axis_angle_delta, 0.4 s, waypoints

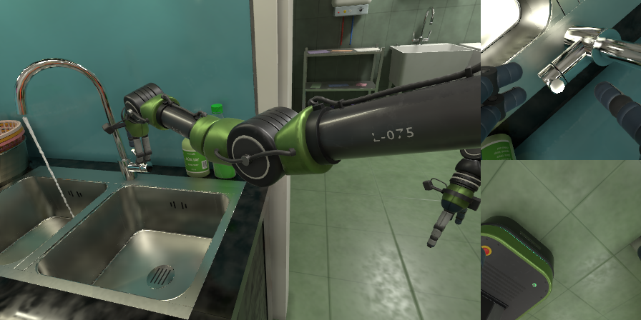R 553 91 694, 1 1 -100, 77 -64 0, 126, tips 0 -75 146, 12 74 147, -12 74 147. L 471 976 942, 19 39 -90, 58 70 42, 58, tips 0 37 146, 12 -39 146, -12 -37 147. Camera -128 469 1270, 84 26 -48, 25 -96 -8

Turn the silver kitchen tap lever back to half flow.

right position: 0.0 0.1 0.0; rotation: -0.27 -0.18 0.95 0.1
left position: -0.2 -0.2 0.9; rotation: -0.02 -0.59 0.80 0.1; gripper: 6.0; thumb: 0.0 0.2 0.0; index: 0.0 0.1 0.1; middle: 0.0 -0.2 0.0
